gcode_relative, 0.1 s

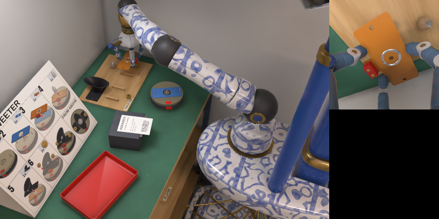R 622 -210 894, 0 -1 -100, 56 -83 1, 61, tips 0 -37 146, 39 22 147, -30 16 145. Base. Camera 27 888 1946, 25 -63 -74, -92 -39 1

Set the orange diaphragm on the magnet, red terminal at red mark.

G91 G1 X-0.1 Y-0.5 Z0.3 A0.0 B0.0 C0.0 S46.0
M100 (middle) -0.2 -2.0 0.4
